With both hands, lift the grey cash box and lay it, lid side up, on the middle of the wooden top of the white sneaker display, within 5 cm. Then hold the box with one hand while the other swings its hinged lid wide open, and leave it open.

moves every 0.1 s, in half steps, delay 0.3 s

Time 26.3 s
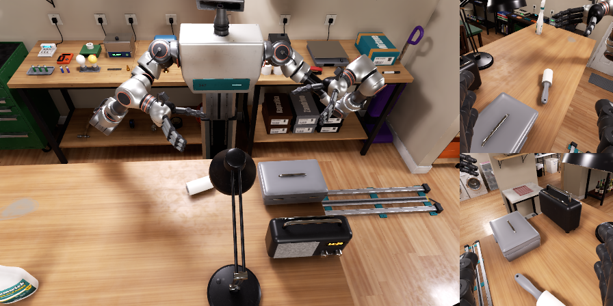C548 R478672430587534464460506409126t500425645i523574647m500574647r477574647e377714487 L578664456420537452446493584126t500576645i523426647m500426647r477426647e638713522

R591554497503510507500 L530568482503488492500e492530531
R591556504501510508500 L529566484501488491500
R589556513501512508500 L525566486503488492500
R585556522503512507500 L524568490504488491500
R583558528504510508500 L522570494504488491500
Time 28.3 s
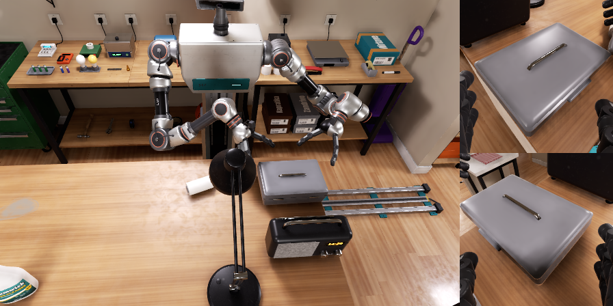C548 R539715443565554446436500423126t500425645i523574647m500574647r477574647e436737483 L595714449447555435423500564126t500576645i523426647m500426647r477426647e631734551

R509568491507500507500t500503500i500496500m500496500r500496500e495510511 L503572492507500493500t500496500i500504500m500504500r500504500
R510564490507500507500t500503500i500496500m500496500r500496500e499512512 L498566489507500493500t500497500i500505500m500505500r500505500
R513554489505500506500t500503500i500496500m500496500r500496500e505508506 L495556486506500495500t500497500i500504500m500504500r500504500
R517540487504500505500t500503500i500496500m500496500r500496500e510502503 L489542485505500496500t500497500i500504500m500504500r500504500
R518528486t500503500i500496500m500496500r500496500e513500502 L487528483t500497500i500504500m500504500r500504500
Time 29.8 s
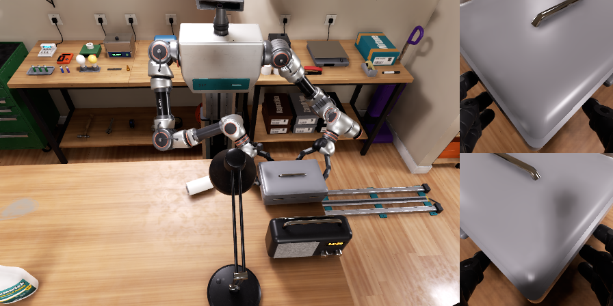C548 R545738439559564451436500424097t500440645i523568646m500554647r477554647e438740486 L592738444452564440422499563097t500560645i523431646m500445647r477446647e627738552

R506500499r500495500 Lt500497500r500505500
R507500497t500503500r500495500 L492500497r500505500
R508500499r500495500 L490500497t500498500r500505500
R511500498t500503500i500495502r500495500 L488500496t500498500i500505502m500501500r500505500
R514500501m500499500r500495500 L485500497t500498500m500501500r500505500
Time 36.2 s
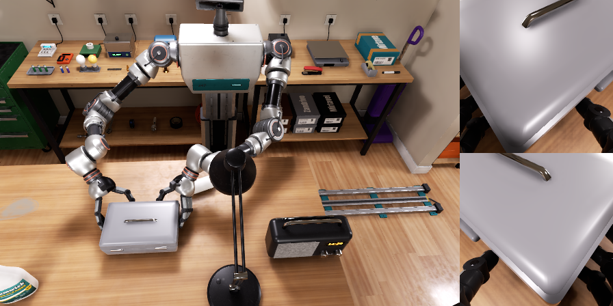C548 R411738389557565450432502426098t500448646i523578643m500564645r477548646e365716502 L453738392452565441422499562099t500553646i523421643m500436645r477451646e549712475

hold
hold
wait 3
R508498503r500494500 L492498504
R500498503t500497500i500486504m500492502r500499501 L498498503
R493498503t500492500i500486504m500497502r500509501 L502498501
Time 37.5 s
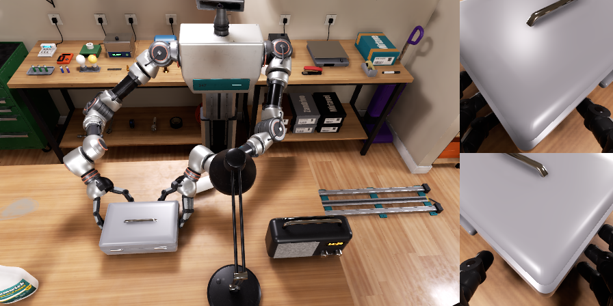C548 R409738390557564449433501426103t500441645i523570645m500561647r477556647e364716503 L455738391451564441423500564095t500554646i523426645m500441646r477457647e550713475

R500498520494530495500i500493502 Lt500498500
R503500517494530495500i500496501
R503500512492532497500i500502500 Li500506502m500502500
R505500511492532497500i500505499e517538525
R503500510494530498500i500505499e524540518 Lt500499500
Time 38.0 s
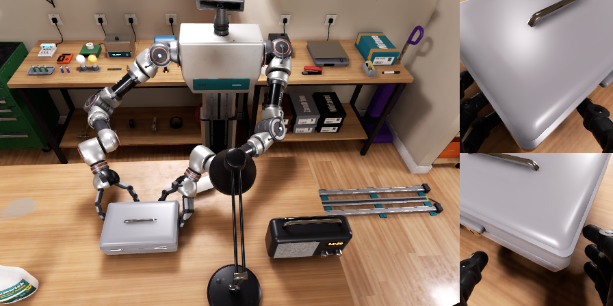C548 R409737395544560433416500446108t500436645i523557647m500561647r477562647e361720514 L455738391451564441423500564094t500554646i523427645m500442647r477457647e550712475

R503500507494528498500
R501500506494528498500i500502500
R501502506497524498500
R500502503498514499500
hold
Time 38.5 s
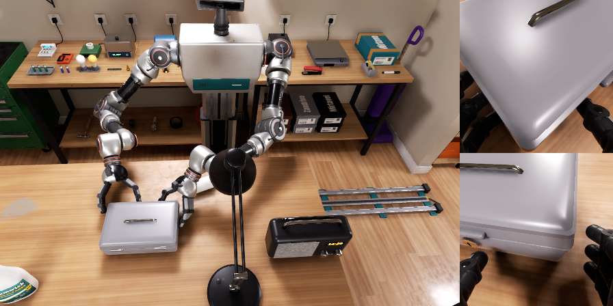C548 R409737398524555420404500471108t500436645i523561647m500561647r477562647e366730520 L455738391451564441423500564094t500554646i523427645m500441646r477457647e550712475

Li500505502
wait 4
R497502498
hold
R498502499
hold
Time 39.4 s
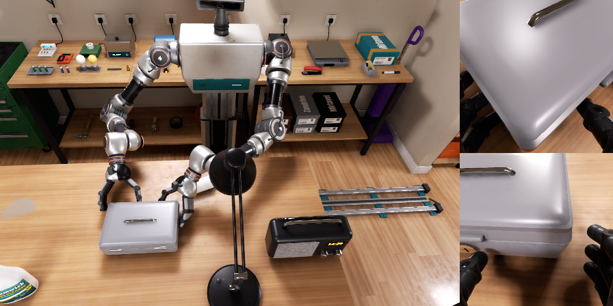C548 R409737398517553417402500480108t500436645i523562647m500561647r477562647e371736521 L455738391451564441423500564094t500554646i523426645m500441646r477457647e550712475

hold
R499490492t500505500i500495500m500496500r500496500
R499478484
R498472489m500496500r500496500
R495470494t500503500i500495500m500496500r500495500
R490468493i500495500m500496500r500495500 Lt500500499i500508502m500503501
R487468491498500499500t500503500i500495500m500495500r500495500 Lt500499500m500504501
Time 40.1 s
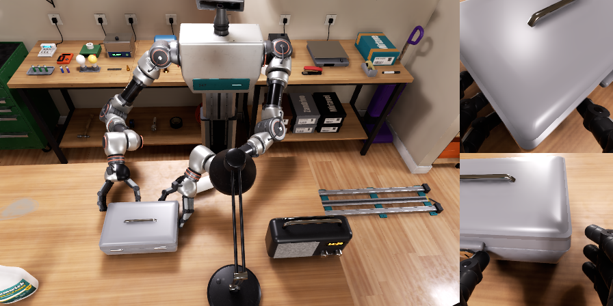C548 R409735397517553417402500480102t500439645i523559647m500559647r477559647e371735519 L455738391451564441423500564094t500554646i523426645m500441646r477457647e550712475

R485472487t500504500i500495500m500495500r500495500
R483474483498502499500t500505500i500495500m500495500r500495500 Li500506502r500501500
R481476482497502498500t500505500i500495500m500495500r500495500
R483476483t500505500i500495500m500495500r500495500e491482489 Li500506502
R483476483497500500500t500505500i500495500m500495500r500495500 Lt500499500r500501500
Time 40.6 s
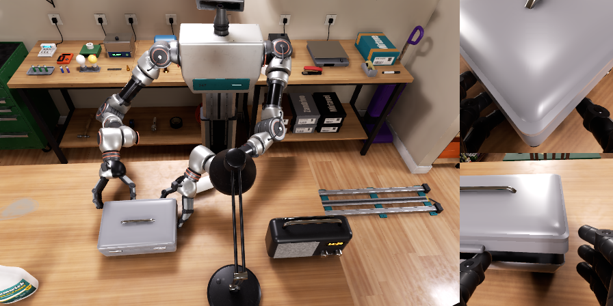C548 R407727394518553417402500479094t500441645i523552647m500553647r477552647e369731515 L455738391450564442424500565090t500553646i523430646m500445647r477457647e550712474

R483478483496500499500t500506500i500495500m500495500r500495500 Li500506501m500501500
R486478482t500506500i500495500m500495500r500495500 Lr500501500
R486478482497500498500t500506500i500495500m500495500r500495500 Lm500501500
R490478483497500498500t500506500i500495500m500495500r500495500 Lt500498500r500501500
R493478483496502499500t500506500i500495500m500495500r500495500 Li500506502m500502500
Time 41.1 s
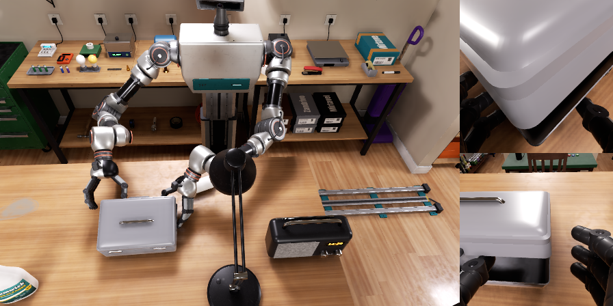C548 R403720390518550416402500479083t500445645i523545647m500546647r477545647e368728512 L455738391450564442424500565089t500553646i523431646m500445647r477458647e550712474

R497480483496502499500t500506500i500495500m500495500r500495500 Lr500501500
R500480483494500498500t500506500i500495500m500495500r500495500 Li500507502
R501482481494500498500t500506500i500495500m500495500r500495500
R500482480494500498500t500506500i500495500m500495500r500495500 Lm500501500
R498484479t500505500i500495500m500495500r500495500
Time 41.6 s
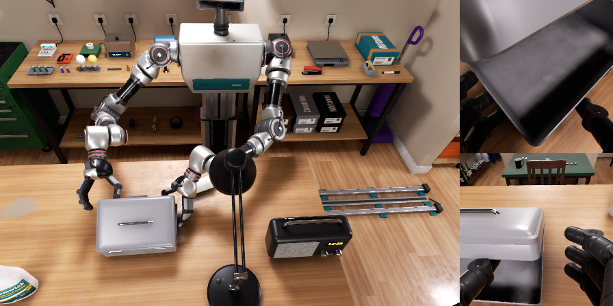C548 R401714385518547414402500480069t500452645i523538647m500539647r477538647e369726508 L455738391450564442424500565088t500552646i523431646m500446647r477459647e550712474

R500486480496502499500t500505500i500495500m500495500r500495500
R500486480494502498500t500505501i500495500m500495500r500495500
R500488480494500498500t500505501i500495500m500495500r500495500
R501488478494500498500t500505500i500495500m500495500r500495500
R501488478t500505500i500495500m500495500r500495500
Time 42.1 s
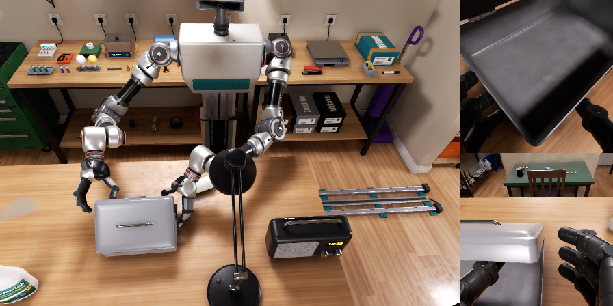C548 R401709379518543412402500480056t500458644i523531647m500532647r477531647e371725504 L455738391450564442424500565088t500552646i523431646m500446647r477459647e550712474

R500490480496500499500t500505500i500495500m500495500r500495500
R500492480494500498500t500505500i500495500m500495500r500495500
R500494480t500505500i500495500m500495500r500495500
R500492480496500499500t500505500i500495500m500495500r500495500
R501492478496500499500t500505500i500495500m500495500r500495500
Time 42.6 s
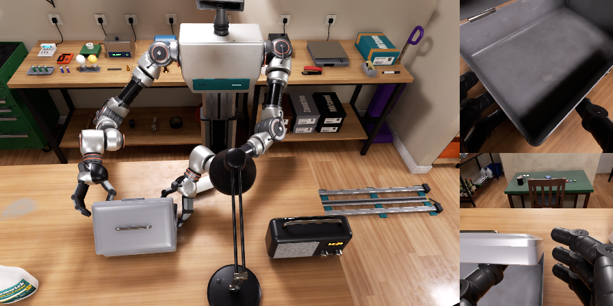C548 R402706374519538410402500479043t500464645i523524647m500525647r477524647e374725499 L455738391450564442424500565088t500552646i523431646m500446647r477459647e550712475

R501494478496502499500t500505500i500495500m500495500r500495500
R500494480497502498500t500505500i500495500m500495500r500495500
R498494482497500498500t500506500i500495500m500495500r500495500
R498496482496500499500t500506500i500495500m500495500r500495500
R500498480t500506500i500495500m500495500r500495500
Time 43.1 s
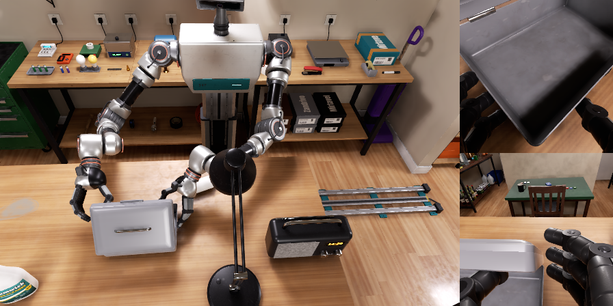C548 R402704368519534408402500479030t500470645i523517647m500517647r477517647e377724495 L455738391450564442424500565088t500552646i523431646m500446647r477459647e550712475

R501496481t500506500i500495500m500495500r500495500
R501496481498500499500t500506500i500495500m500494500r500495500
R500498483t500506500i500494500m500494500r500494500e503492490
R500498483t500506500r500499500
R498498486t500506499r500500499
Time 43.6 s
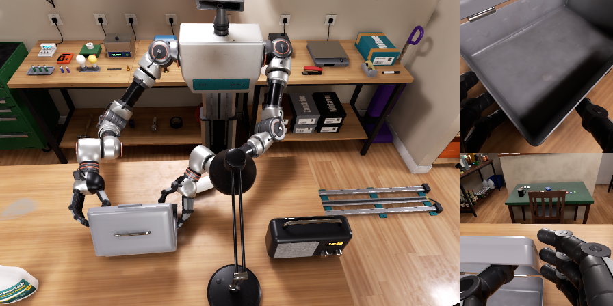C548 R402702363519532407402500480016t500477645i523510647m500510647r477510647e380723492 L455738391450564442424500565088t500552646i523431646m500446647r477459647e550712475

R498498489t500506499
R501498486t500506500
R500498480t500505500
R500500476t500505500
R500500473t500502499i500498499m500497499r500499500
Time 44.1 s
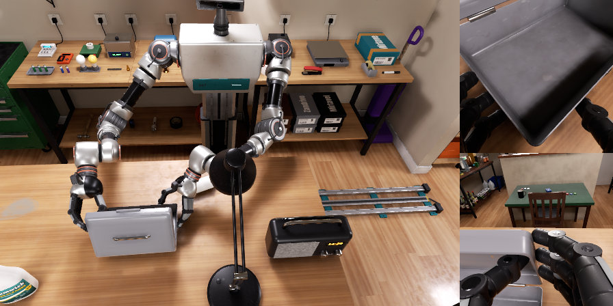C548 R402702359520531407402500479004t500484645i523504647m500505647r477508647e381721489 L455738391450564442424500565088t500552646i523431646m500446647r477459647e550712474

R499502470t500505497i500496498m500495498r500497499
R499504470t500508496i500494497m500494497r500496498 Lt500498500m500502500r500501500
R498506472i500495498
R498506472i500495498r500497499
R499508474m500495498r500498500 Lr500501500
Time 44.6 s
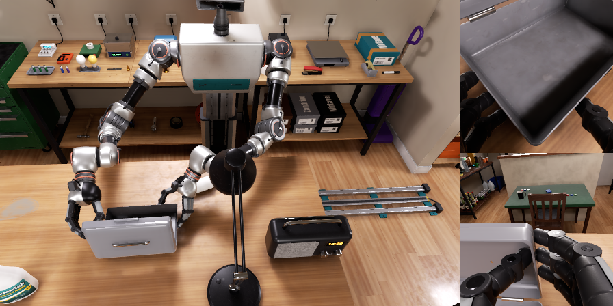C548 R403701352520531407402501479000t500487645i523504647m500505647r477507646e385718483 L455738391450564442424500565088t500552646i523431646m500446647r477459647e550712474

R498510479r500499500
R497508483
R497508488 Lt500498500i500507501
Lr500501500
R496504499
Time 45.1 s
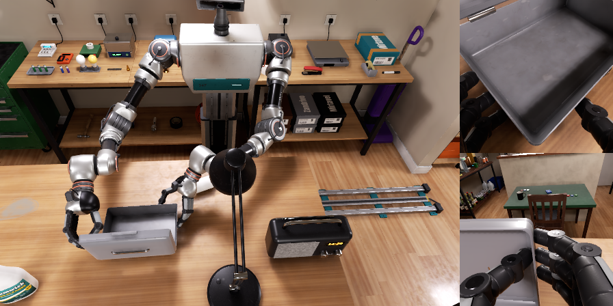C548 R404702345520531407402501479000t500488645i523504647m500504646r477505645e390715478 L455738391450564442424500565087t500552646i523431646m500447647r477460647e550712474

hold
hold
Rt500504498i500497498m500498499 L499500502t500499500i500503501m500501500
R495502504t500501500i500500501m500499500 L499500504t500501500i500500501m500501500
R495502506t500499500i500501500m500501500r500501500 L501502506i500499500m500499500r500499500
R494500508t500499500i500502500m500502500r500502500 L504500508t500502500i500498500m500497500r500498500
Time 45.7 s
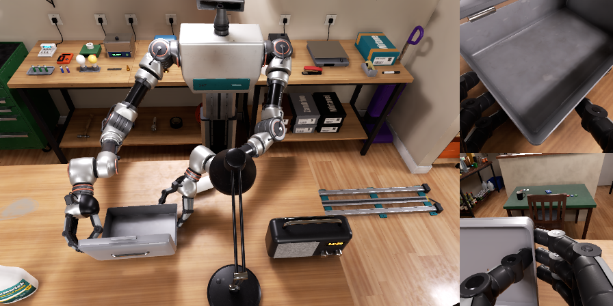C548 R404703342520531407402501479000t500488645i523504647m500504647r477505645e391714477 L455738391450564442424499565086t500552646i523432646m500447647r477461647e550712474

R495496511t500498499i500502499m500503499r500503500 L511496513t500503500i500498500m500496500r500497500
R497494518t500498499i500503499m500503499r500504500 L515492516t500507500i500495500m500494500r500490500
R496490529t500492499i500512500m500512500r500510501 L519488518t500513500i500495501m500489500r500480500
R492486541t500486500i500517500m500517501r500515501e468512531 L521484522t500517499m500489500r500477500
R487486559t500483500i500518500m500519501r500519501e454514543 L524478528t500517499i500500501m500489500r500479500
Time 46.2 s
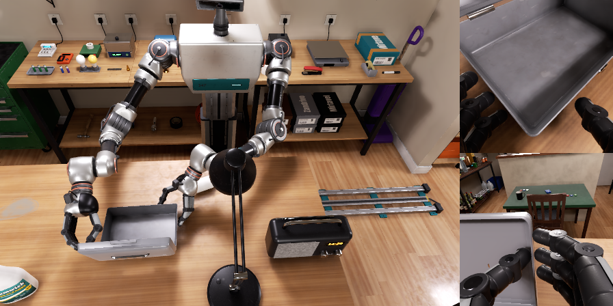C548 R402703344520531407402501480003t500485645i523506647m500506646r477507645e390715478 L456737393450564442424500565090t500553646i523430646m500445647r477460647e553714475

R482488573503498502500t500481500i500519500m500520500r500520500 L525472530t500512499m500491499r500488500
R478492585512494504500t500481500i500520500m500520500r500520500 L525466530m500493499r500491499
R475494593521490505500t500480500i500521500m500520500r500520500 L525464530r500495500
R475496596524488505500t500480500i500520500m500519500r500519500 L523464526m500498500r500496500
R474498594524490505500i500515500m500515500r500515500 L521468522
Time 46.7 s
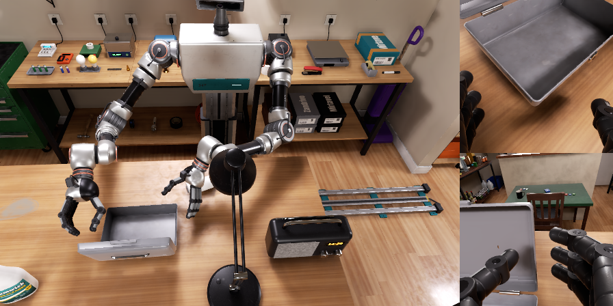C548 R400700357519532407402500480040t500469645i523526647m500526647r477526646e380719488 L462732400450564442424500565125t500573645i523425647m500430647r477431647e561715475

R477500587521490505500t500492500 L519470521
R479500576518490506500t500498500e444462553 L516474519
R482498566515492503500 L514478515
R486498554513494502500 L513482512e509502501
R492500531 L507490507
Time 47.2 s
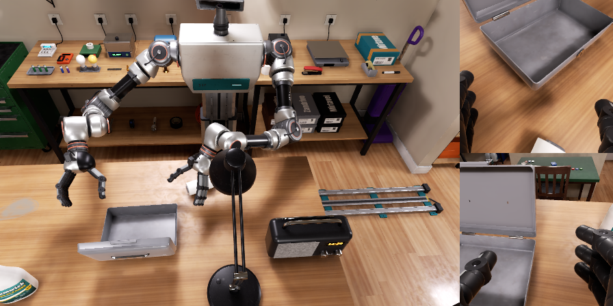C548 R393700380524548416404500473087t500446645i523550647m500551647r477551647e362713504 L468724407450564442424500565126t500575645i523426647m500425646r477425647e569714475

hold
hold
hold
L500500500
hold
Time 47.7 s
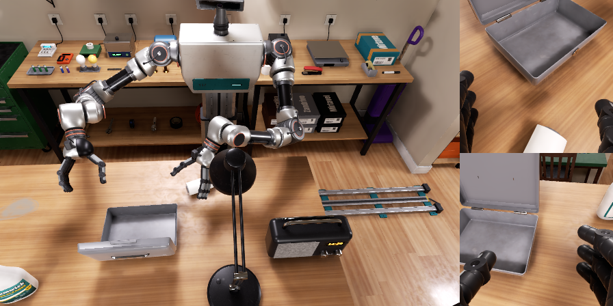C548 R390700395526557422405500468090t500446645i523553647m500553647r477553647e354708512 L471719410450564442424500565126t500576645i523426647m500426646r477426647e571714475

R499498502
R499498502 L500498500
hold
hold
hold
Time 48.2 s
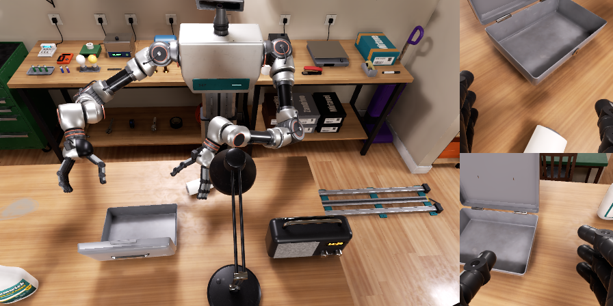C548 R390700394526557422405500468090t500446645i523553647m500553647r477553647e354707512 L471719410450564442424500565126t500576645i523426647m500426646r477426647e571714475

hold
hold
hold
hold
hold
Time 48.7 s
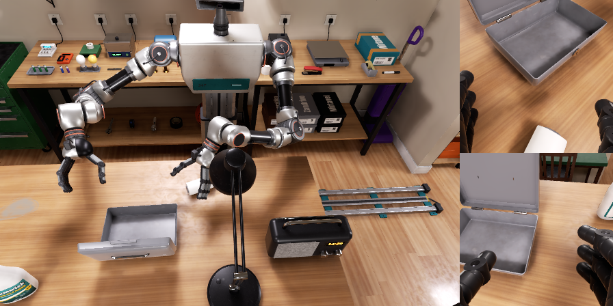C548 R390699394526557422405500468090t500446645i523553647m500553647r477553647e354707512 L471719410450564442424500565126t500576645i523426647m500426646r477426647e571714475

hold
hold
hold
hold
hold
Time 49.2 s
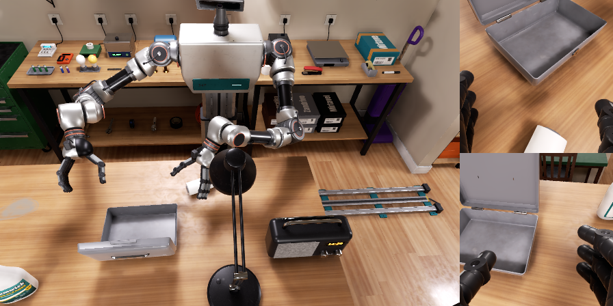C548 R390699394526557422405500468090t500446645i523553647m500553647r477553647e354707512 L471719410450564442424500565126t500576645i523426647m500426646r477426647e571714475

done
